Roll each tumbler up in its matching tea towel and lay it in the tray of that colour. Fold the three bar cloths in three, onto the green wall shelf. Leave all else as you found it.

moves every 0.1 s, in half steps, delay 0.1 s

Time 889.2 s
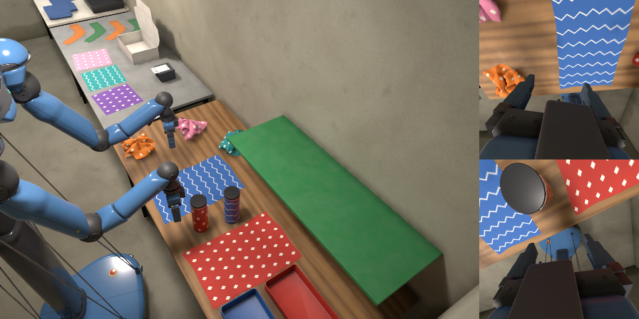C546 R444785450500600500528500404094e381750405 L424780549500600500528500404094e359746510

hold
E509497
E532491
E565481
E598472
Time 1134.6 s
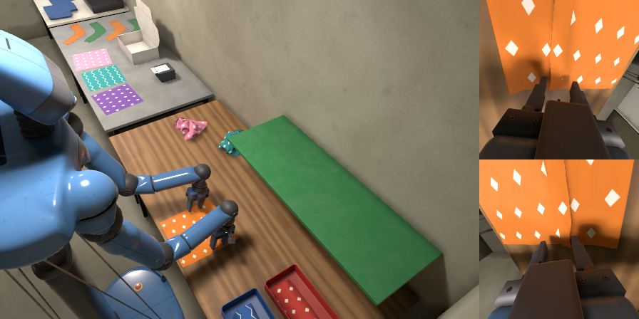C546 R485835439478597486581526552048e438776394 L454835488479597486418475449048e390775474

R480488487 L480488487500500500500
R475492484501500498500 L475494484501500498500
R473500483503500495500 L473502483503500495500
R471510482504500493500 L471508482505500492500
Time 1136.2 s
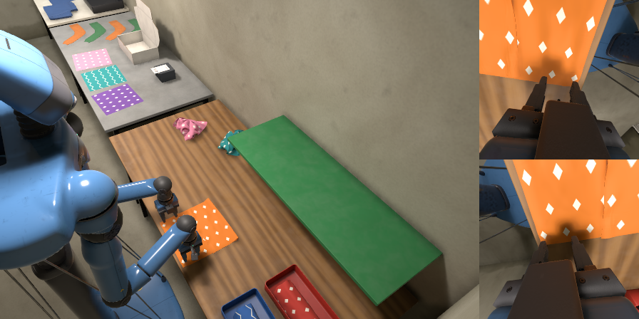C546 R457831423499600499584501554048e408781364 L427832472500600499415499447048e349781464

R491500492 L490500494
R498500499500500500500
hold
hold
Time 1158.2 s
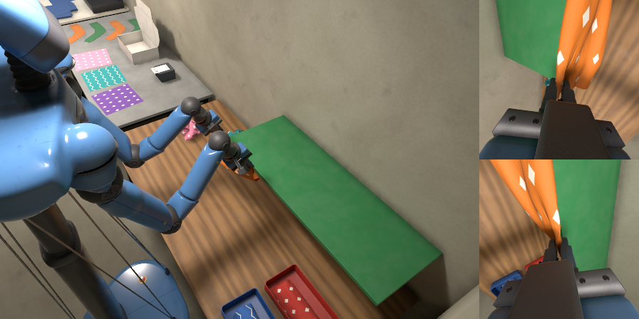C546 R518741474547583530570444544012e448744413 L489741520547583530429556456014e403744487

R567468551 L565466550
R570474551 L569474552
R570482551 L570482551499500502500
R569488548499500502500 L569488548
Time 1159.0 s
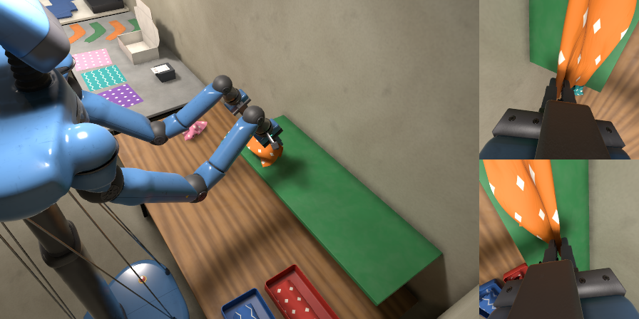C546 R547733494546584529571446545012e469723430 L518733541545584529428554456014e426723500

R551528532500500504500 L551526532498500503500
R547528530498500503500 L547530530496500502500
R536526522498500503500 L537526523
R524520515 L524518515499500502500
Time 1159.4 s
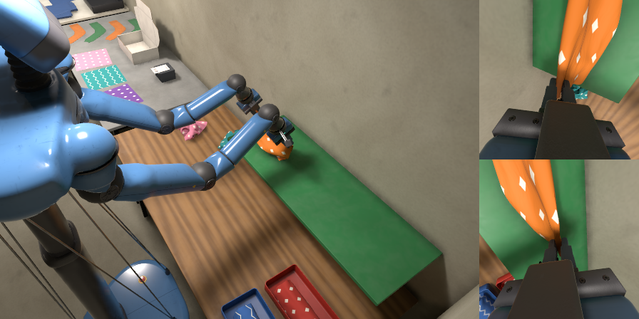C546 R559738501543586527573449546012e476713435 L529738548543586527427551454014e433713504

R510510506 L511510505
hold
hold
hold
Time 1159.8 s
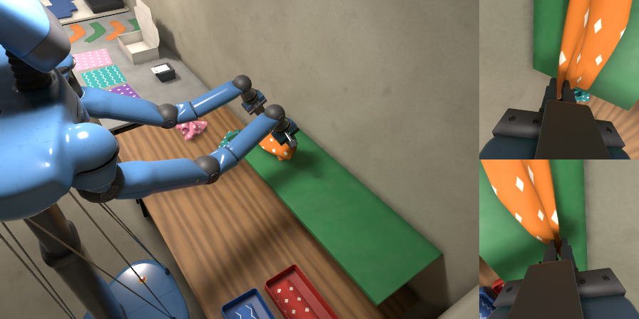C546 R562741504542586527573450546012e479709436 L533741550542587527427550454014e436708505

L498500499
hold
hold
hold
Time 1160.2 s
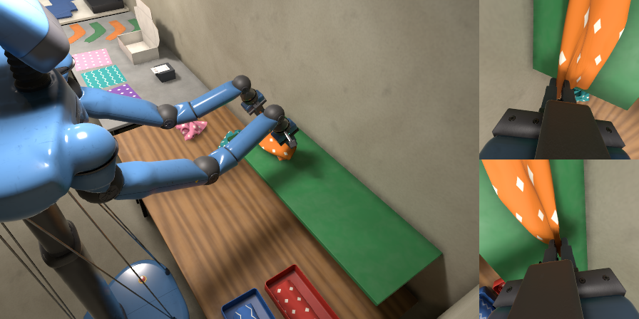C546 R562741503542586527573450546012e478709436 L533741550542587527427550454014e436709505

hold
R495484497501500498500 L494482499502500497500
R490466496503500495500 L489466495503500495500
R484450495504500490500 L484450492504500493500
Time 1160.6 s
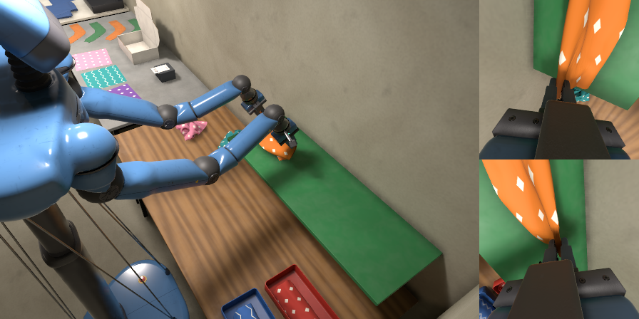C546 R562740503543586527573449546012e478709436 L532739550543586527427551454014e435710505

R479438492505500489500 L479440492506500490500
R476434490506500490500 L476436490507500488500
R477436488507500488500 L475436487507500488500
R476438485508500486500 L476438485507500488500
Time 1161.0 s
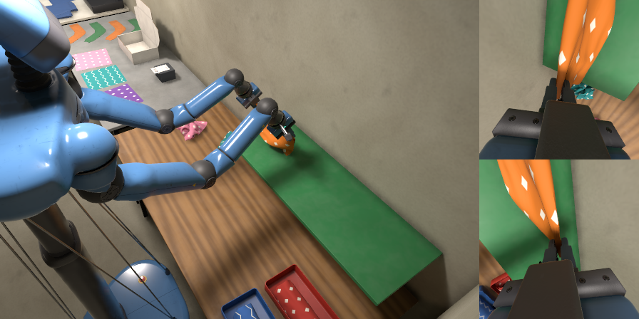C546 R558727502549582531569442543012e475714435 L528727548549581531431558457014e432715503

R476438485508500486500 L476440485508500486500
R475440484508500486500 L476438482510500485500
R473440483510500485500 L473440483508500486500
R471440482510500485500 L471440482508500486500
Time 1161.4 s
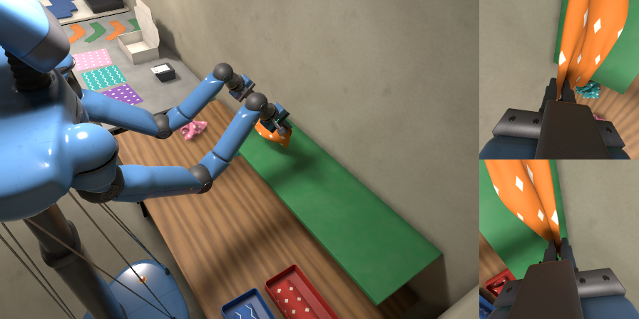C546 R552713498557574536562432539012e472718434 L523714545558573536438568461014e430719501

R469440481508500486500 L469440481510500485500
R469444481508500486500 L469442481510500485500
R470444484510500485500 L471444482510500485500
R471448482511500483500 L471448482510500485500
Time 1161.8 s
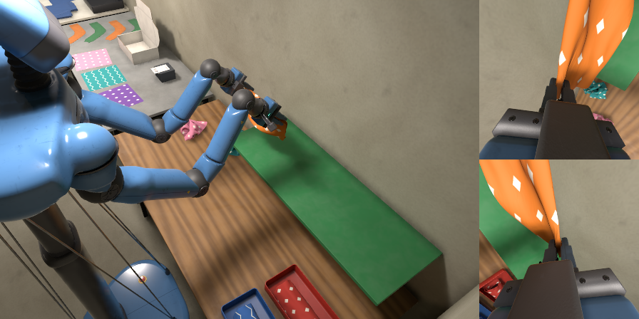C546 R546700494565564541554423534012e469722433 L516700541565564541446577466014e427722499

R471452482511500483500 L471452482511500483500
R471452482511500483500 L471452482511500483497
R473454483511500483500 L473454483511500483500
R478466486508500486500 L478464486508500486500
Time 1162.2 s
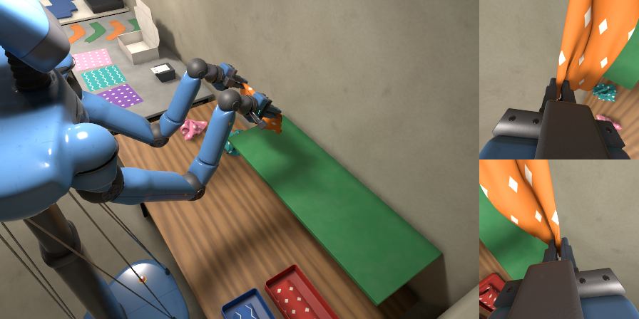C546 R539689490573552546544414528012e466725432 L510689537573552545456586472013e425726496

R485476490505500492500 L483478489505500492500
R493488496 L493488496503500495500
R498496499501500498500 L500496500
hold
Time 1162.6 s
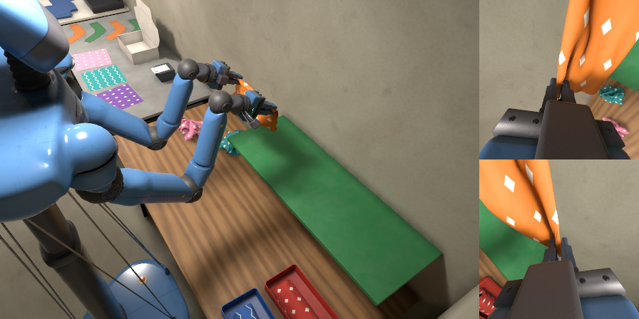C546 R535684488576544548538410524012e464727431 L506684534576544547463590477013e424728495

hold
hold
hold
hold
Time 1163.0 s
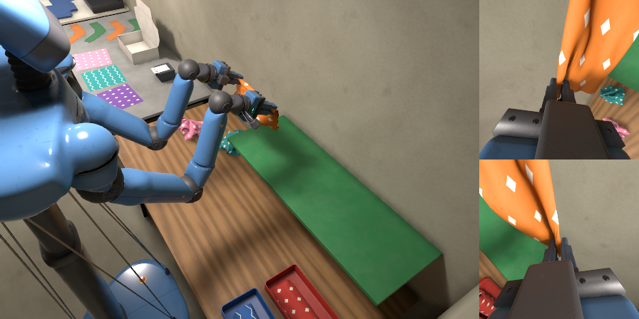C546 R536684488576544548537410523012e464727431 L506684535576544547463590477013e424728495

hold
hold
hold
hold
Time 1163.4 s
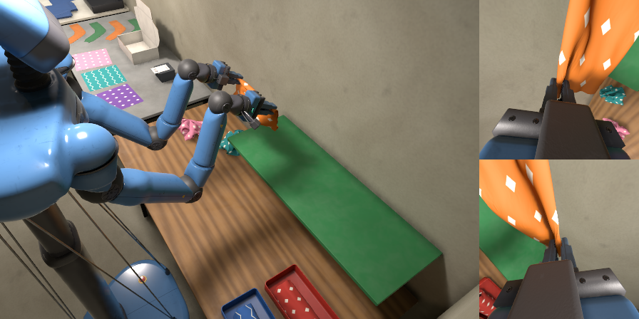C546 R535684488576544548537410523012e464727431 L506684535576544547463590477013e424728495

R500502500 L500502500499500502500
R505520503497500505500 L505518503497500505500
R514540508493500512500 L512540507494500510500
R520560513489500517500 L520562513489500517500
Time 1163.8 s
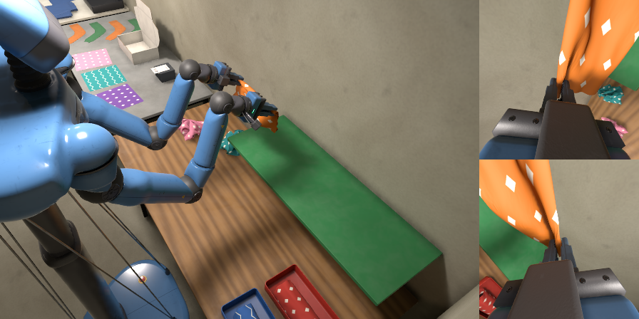C546 R536687489575547547540412525012e464727431 L507687535575547547461589475013e424728495

R525576516486500522500 L525578516486500522500
R527584517485500524500 L527584517485500524500
R527584517485500524500 L527584517485500524500
R524584515485500524500 L525582516485500524500
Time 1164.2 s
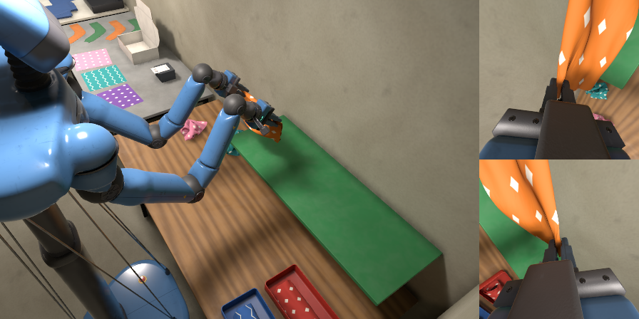C546 R542704492566563541553422534012e465726430 L513704539566563541447578467013e424727497

R522580514486500522500 L522580514486500522500
R519570512488500519500 L517570511488500519500
R515558510492500514500 L515556510490500515500
R514550508493500512500 L514552508493500512500
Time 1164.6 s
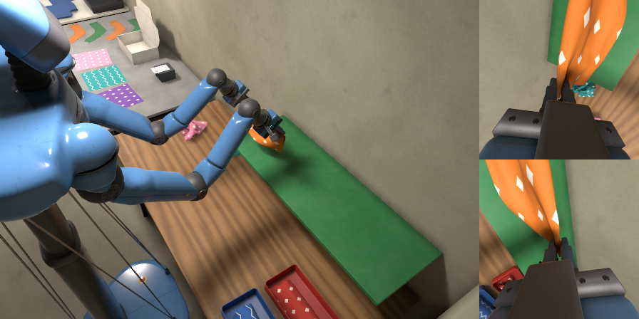C546 R547721495555576534565435541012e468724431 L518721542555576534436565460013e425725499

R512550507493500512500 L512550507493500512500
R513550506493500512500 L514548508493500512500
R515548507493500512500 L515548510493500512500
R515540510494500510500 L515542510494500510500
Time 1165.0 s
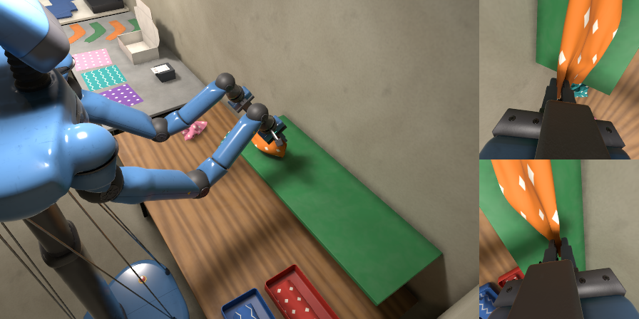C546 R550732497547583530570444544012e470722432 L521732544547583530430556456013e427722501

R515534510495500508500 L515532510495500508500
R515528510496500507500 L514528508496500507500
R512524510497500505500 L514524508497500505500
R512522510497500505500 L514524508497500505500
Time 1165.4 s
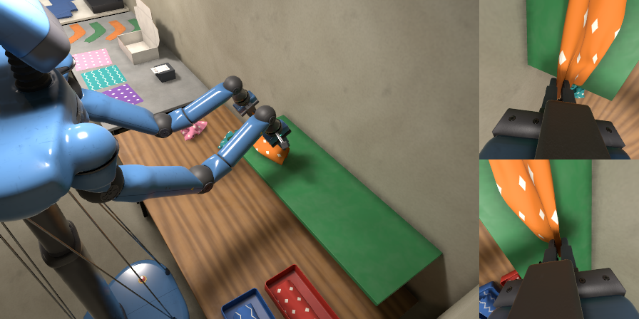C546 R554740499542587526574451546012e474717433 L524740546542587527426550454013e430718503

R515522510497500505500 L515522510497500505500
R518520509497500505500 L517520511497500505500
R517518511497500505500 L517518511497500505500
R519516512498500503500 L517516511498500503500
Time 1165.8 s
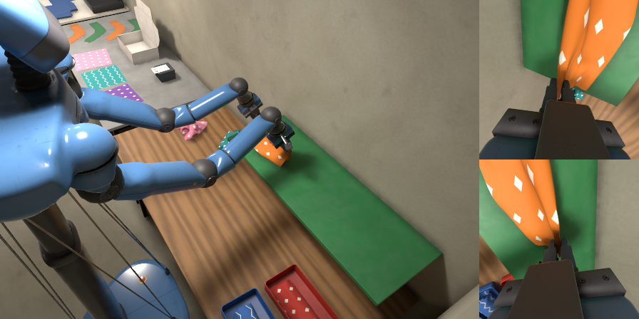C546 R557745502538589524576455547012e477712435 L528745548538589524424545453013e433713504

R515514510498500503500 L515514510498500503500
R510508506 L511510509
R507504504499500502500 L506504506499500502500
R503502502 L503500502
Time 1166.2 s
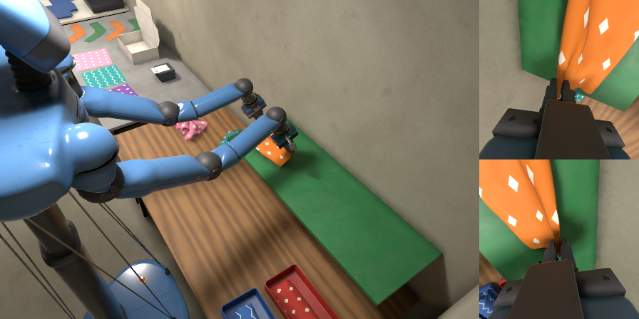C546 R561748504536591522577458548012e480705438 L531748550536590523423543452013e437706506

hold
hold
hold
L498500499
R498496499 L498496499
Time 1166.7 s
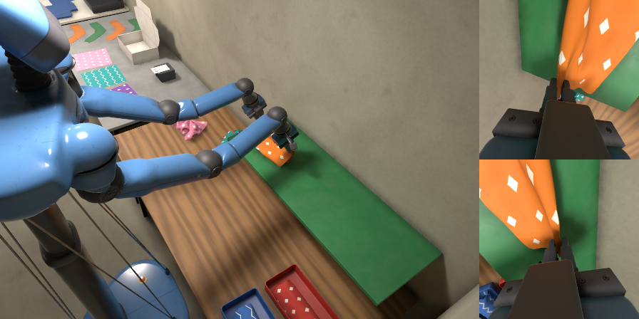C546 R561748504536591522577458548012e481703438 L532748550536591523423542452013e437705507

R498482499502500497500 L498480499502500497500
R495464497504500493500 L495462497503500495500
R490444494505500492500 L488446493505500492500
R483430489506500490500 L483432489507500488500
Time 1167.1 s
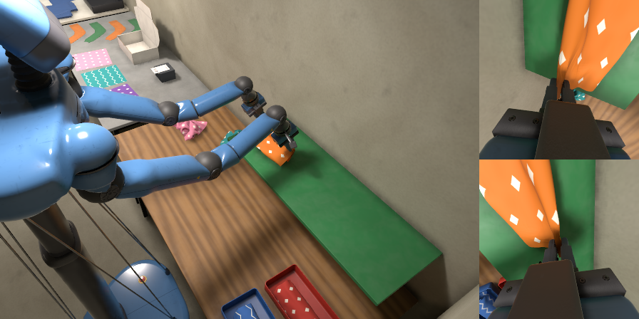C546 R561744504538590524576455547012e479706437 L531744550538590524424544452013e437707506

R475428484508500486500 L475428484508500486500
R466434479510500485500 L466434479508500486500
R451446469510500485500 L451448469508500486500
R439458462508500486500 L439458462508500486500
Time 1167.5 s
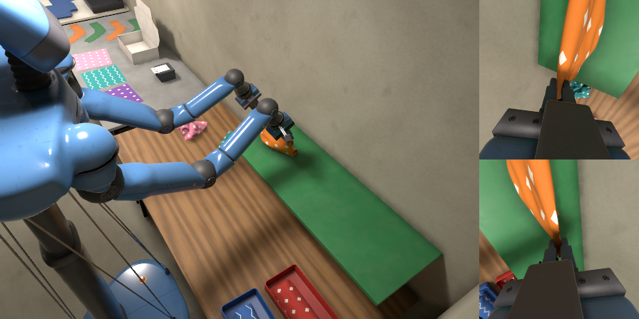C546 R556729500546584529571445544012e475714435 L526729547546584529429555455013e432715503

R431470456507500488500 L432470455508500486500
R425480453507500488500 L426480452507500488500
R424490452506500490500 L424490452505500492500
R424500452504500493500 L424500452504500493500
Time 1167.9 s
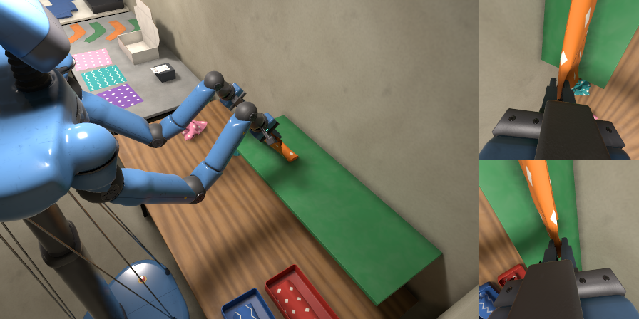C546 R541722491554577534565436541012e465728428 L511722538555576534435565459013e422729497

R425514453502500497500 L425514453503500495500
R427526454501500498500 L427528454
R429536458501500498500 L432536455501500498500
R432542458 L433542456
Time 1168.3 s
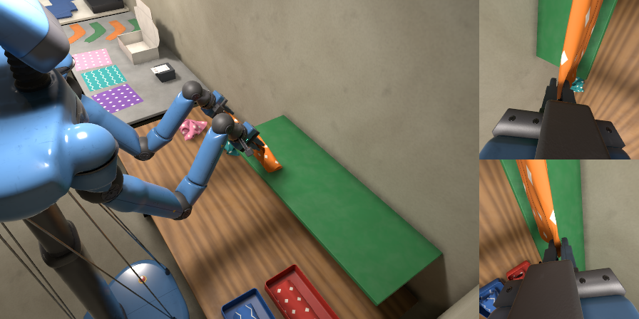C546 R524724481557573536562432539012e453740420 L495724528558573536438568461013e409740490

R432546458499500497500 L432546458
R434548459 L434548459500500500500
R436554460498500503500 L436554460498500503500
R436558462495500508500 L437558461496500507500
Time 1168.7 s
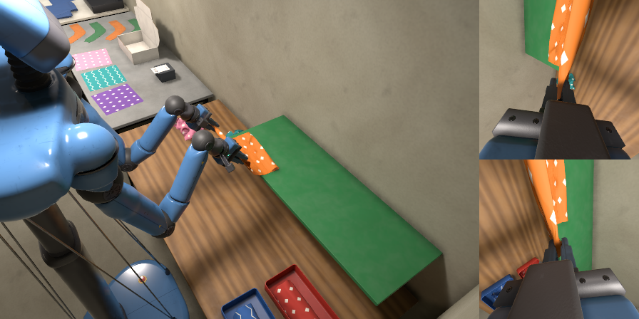C546 R509734471559572537561431539012e439749407 L480734518559572536439569462013e391749483

R441562463494500510500 L441562463494500510500
R444564465494500510500 L444566465494500510500
R446568466494500510500 L447570464494500510500
R447572467494500510500 L447570467494500510500
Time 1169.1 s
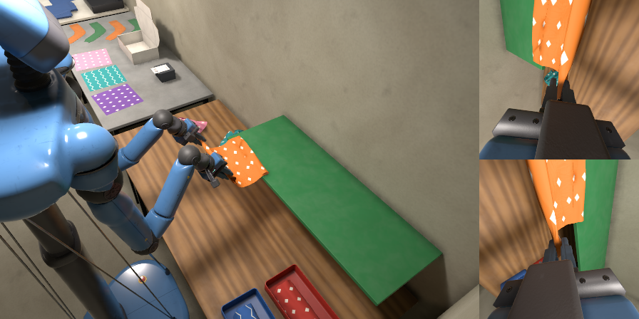C546 R496747463554577534565436541012e427753394 L466748510554577534435564459013e374753478

R450574466494500510500 L449572468494500510500
R452574468494500510500 L451576469494500510500
R454576471494500510500 L454578471494500510500
R458578473494500510500 L458578473494500510500
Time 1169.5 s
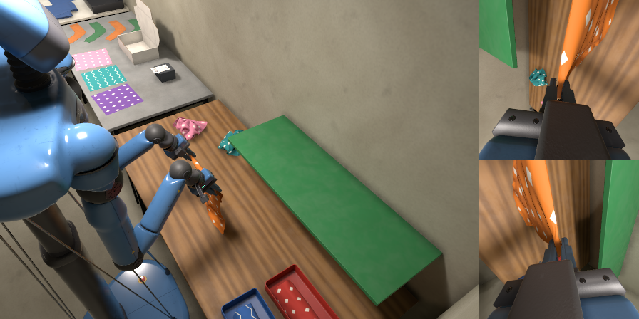C546 R485764456548582530570443544012e417754381 L455764503548582530430557456013e358754475

R461576476495500508500 L463576477494500510500
R464574478495500508500 L464574478494500510500
R469568481494500510500 L468568480495500508500
R475558484495500511500 L475558484495500508500
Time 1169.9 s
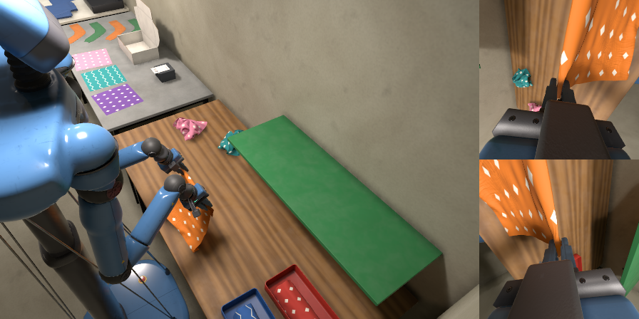C546 R476781450542587526573450546012e411752370 L447781497542587526426549454013e346752474

R485534490 L485534490
R495510497499500502500
hold
hold
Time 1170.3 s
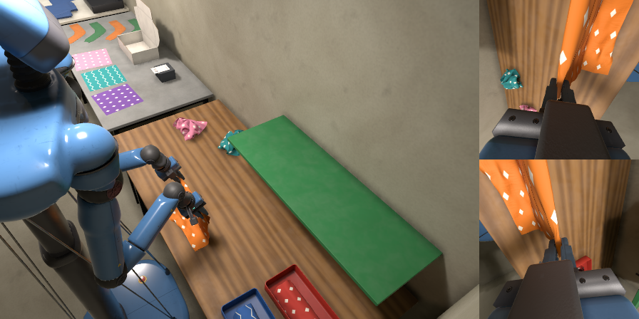C546 R472789448538589524576455547012e409752367 L443789495538589524425545452013e342752474

hold
hold
hold
L502498501
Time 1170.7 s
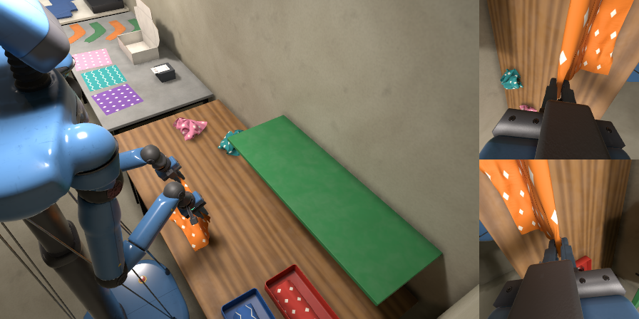C546 R472789448538589524576455548012e409752367 L443789495538589524425545452013e342752474

hold
hold
hold
hold
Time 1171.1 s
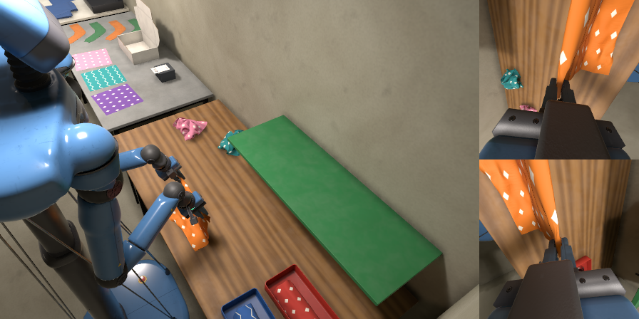C546 R472789448538589524576455548012e409752367 L443789495538589524425545452013e342752474

R490526494498500503500 L490526494497500505500
R481554488496500507500 L481552488495500508500
R483562489495500508500 L483562489495500508500
R492560495495500508500 L490560494496500507500
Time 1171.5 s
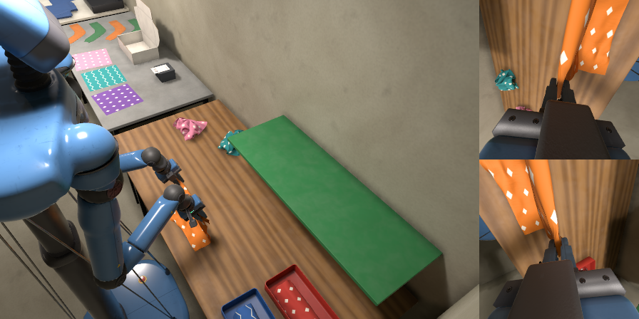C546 R470794447536591522577458548012e409751366 L441794494535591522423542452013e341751474

R508554505 L507554504
R524544515500500500500 L524544515
R532536520502500497500 L534536521501500498500
R538532522 L537532523
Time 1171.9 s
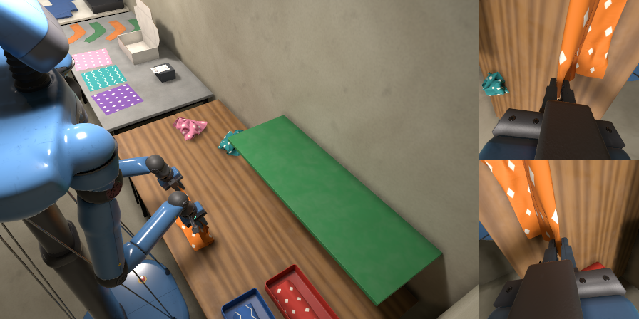C546 R472806448533592520578462549012e410752369 L442806495533592521422539451013e344752474

R540530523501500498500 L537530523502500497500
R537528523502500497500 L537526523
R535524524502500497500 L536522522502500497500
R534520521502500497500 L534520521
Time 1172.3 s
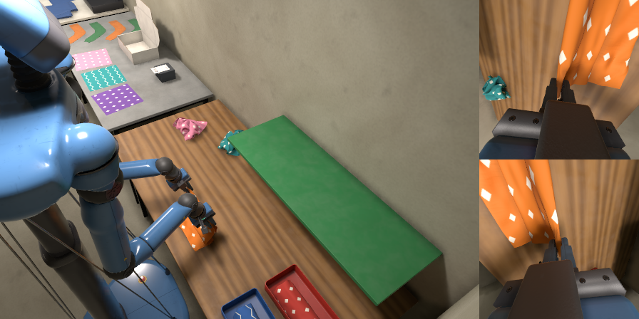C546 R480814453534591521577460549012e413753376 L451813500534591522423540451013e352753474

R534516521502500497500 L533518523502500497500
R532514520502500497500 L532516520502500497500
R525510516 L525510516502500497500
R517508511501500498500 L517506511
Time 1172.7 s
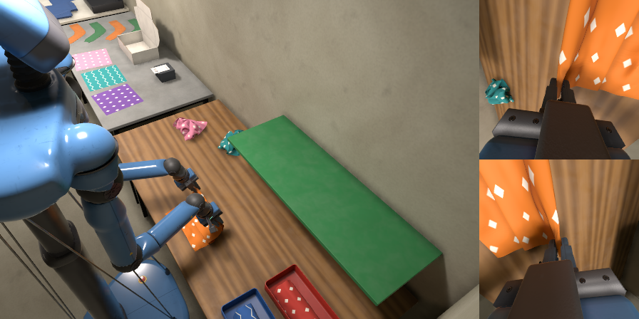C546 R488818458536590523576457548012e418754382 L458818505536590523424543452013e359754475

R507510504 L508508505
R500514500 L500514500
R497520498 L495520497
R493524496499500502500 L493526496499500502500
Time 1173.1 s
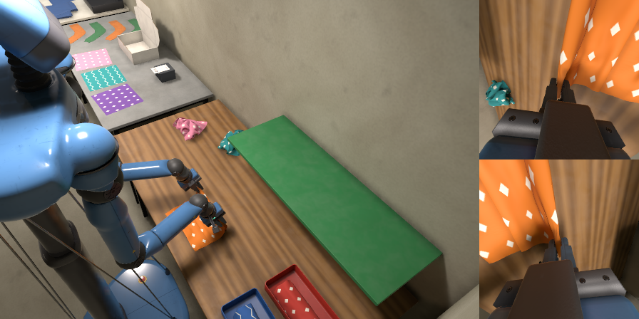C546 R490820459537590523576457548012e419754384 L461820506537590523424544452013e362754476

R488526493496500507500 L490528494496500507500
R486526492494500510500 L486526492494500510500
R485526490493500512500 L485526490493500512500
R481526488493500512500 L481526488493500512500
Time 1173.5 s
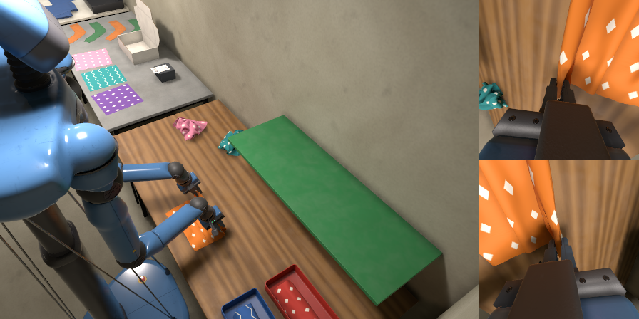C546 R488826458533592521578461549012e420754385 L458826505533592521422539451013e363754476

R481524488492500514500 L481524488492500514500
R481524488489500517500 L480526487489500517500
R481526488487500520500 L481526488487500520500
R481526488487500520500 L483524489486500522500
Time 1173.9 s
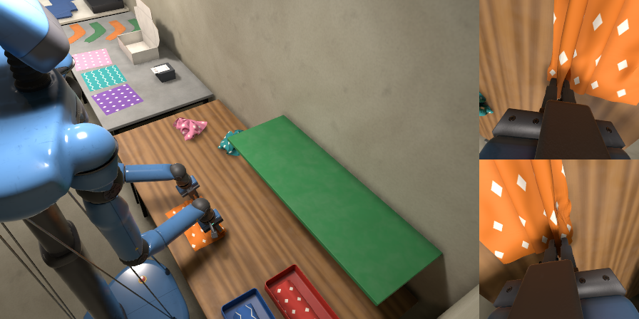C546 R484832455523596514582473551012e422754387 L454832502523596515419527449013e366754477

R486516492489500517500 L486516492488500519500
R492510495492500514500 L492510495492500514500
R495504497 L495504497
R497500498498500503500
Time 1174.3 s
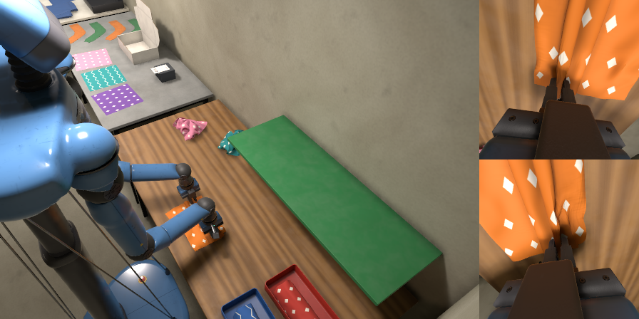C546 R481836453510599506584488553012e426753392 L452836500510599506416511447013e372753478

hold
R500498500
hold
hold
